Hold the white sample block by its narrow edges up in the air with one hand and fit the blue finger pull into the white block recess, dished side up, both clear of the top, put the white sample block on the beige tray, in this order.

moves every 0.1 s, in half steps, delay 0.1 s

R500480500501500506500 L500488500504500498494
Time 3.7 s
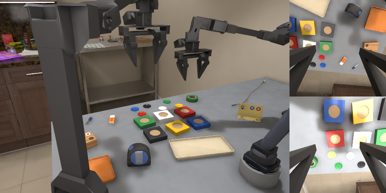C524 R547567436502600500413501450066 L500541393499600499413499451066

R494490501506500505500 L501500516502492494500
R483506502514502505500 L502518542501478486500
R471522505525502507500 L501540574498462476500
R459536506534502509500 L495556600498448470500
R453536509541500512500 L488562613497438465500
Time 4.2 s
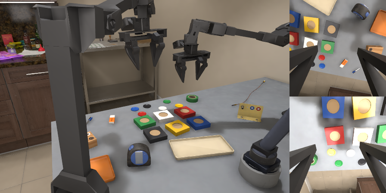C524 R544570438501600508413505452066 L501546400507600497420504440060

R450532509543498513500 L480562616495434464500
R450528509545496514500 L474560614495434461500
R449522511545494514500 L470556611495434461500
R447516507543492516500 L465552607495434461500
R446512501542490518500 L456550605495432464500
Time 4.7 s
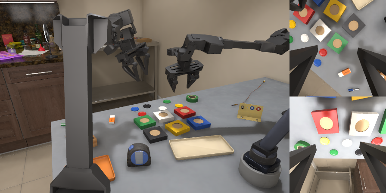C524 R535579439495593537413514452066 L496561422532595500459514410060

R445502495542488520500 L447552603494432465500
R445494490541486522500 L439552602494432465500
R445492485541484522500 L431550596494434465500
R445494483540482521500 L423548592495434464500
R445510485538482519500 L429560592494436465500
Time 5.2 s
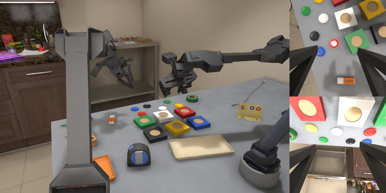C524 R525583438481578560416519450066 L485575441551585513509510401060

R447532489536480515500 L444580595495438468500
R458546502527484511500 L481588586497452475500
R471552518518490506500 L526582571
R482542526 L554560552503490492500
R491530528 L560538537505498496500
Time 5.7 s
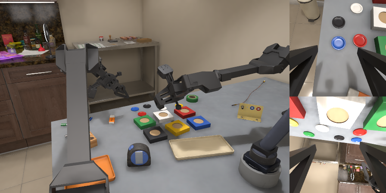C524 R517593437469564571420523445066 L477594456558577527543499410060

R494516524 L547516524
L524500518
L505488514
hold
L499480512506498499497
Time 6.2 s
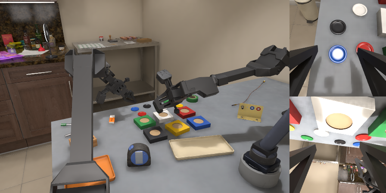C524 R517598440469563571420523445066 L485600458559576527542499409060

R490490510 L499494507504498498497
R480496522499500504500 L502516501
R472500539 L502532497
R467502553 L504542495504498498500
R468506561 L504530498
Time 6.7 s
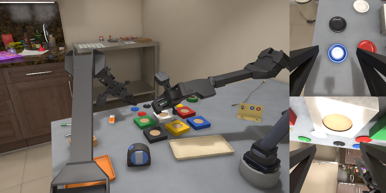C524 R515600442469563571420524445066 L485604458559576527543499410057

R469510559 L503514502
R473504545499500507500
hold
hold
R488478499
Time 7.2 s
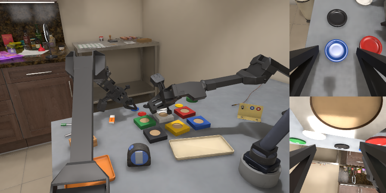C524 R511605452470563571420523445066 L485608458559576528543499410057

L502490504504500501497
R491486498 L504492505
R494500498502498504500 L502492507506500499500
R497496500502498507500 L505492509507500501500
R502482504500500510500 L506494512
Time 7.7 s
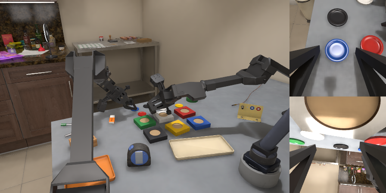C524 R511606452469563571419522445066 L485609458559576529543501410054

R502466501498502516500 L506496512507500501500
R498454499496506522500 L509496512
R498456496495508526500 L507494511507502501500
R498456493495508529500
R496454492495506526500
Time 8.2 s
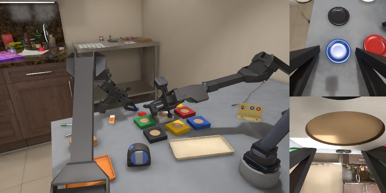C524 R512609452467562571415514449066 L486611459558575530543502410054

hold
hold
L504486508
L504486508503500500496
R495460494505500509500 L505486506
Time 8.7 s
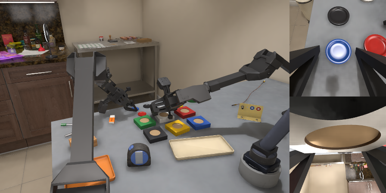C524 R513610452465562571413508451066 L486611459558575530543503410054

R505476491511500509500 L505486504503500500484
R507482491518502509500 L505486504
R506484489520502510460
R505484491515502509460
R501486493511500506460
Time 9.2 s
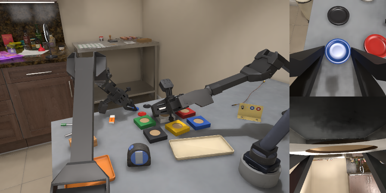C524 R514609451464554576412508453065 L486611459558576530543503410039

L503486502503500500494
hold
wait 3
R495448494501498506500 L504456505507502501500
R492408491499498507500 L503426510510502500500
R498380493496494499500 L503400510
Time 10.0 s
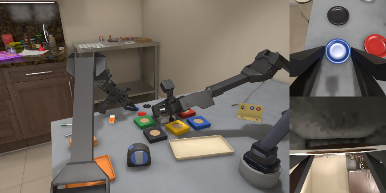C524 R514609450463551578412508453065 L486611458559575529542502409039

R504360498490490487500 L503376510512500501500
R516366495480478474500 L507368501512496501500
R529384492471466462500 L517372485510492503500
R536406480462454458500 L533376465508488503500
R537426468458446457500 L545378449505486504500
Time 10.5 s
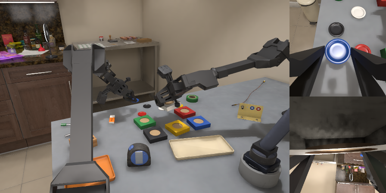C524 R518595448467567566425524438065 L486597456557576531545502411039

R534442453455438463500 L549382437506484502500
R533448442455432470500 L545386426506482502500
R528450435455426480500 L537394417508480503500
R521450430453422489500 L530402409507480501500
R511450427453420499500 L526412401507480501500
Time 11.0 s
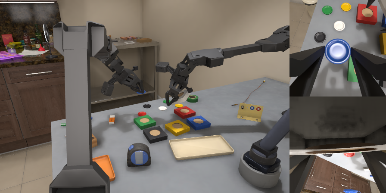C524 R526593439470592526472518406065 L495581442552577536556501417039

R504446427454420507500 L525424396507480501500
R495442428455422518500 L521432392508480499500
R487438429458422528500 L519440391508482499500
R479448433458426538500 L516450391510482497500
R474462439458428544500 L517464397507482498500
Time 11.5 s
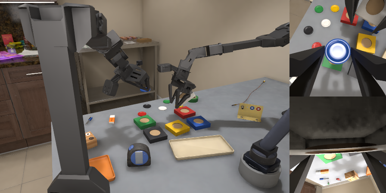C524 R527591424468592479533490406065 L499571421547577544567501426039

R468468447459434552500 L531488425506484499500
R465476457463440557500 L544510463503488500500
R462478471467454558500 L550514501
R464474482471466556500 L547504524506498499500
R468474493477480546500 L539504531506500499500
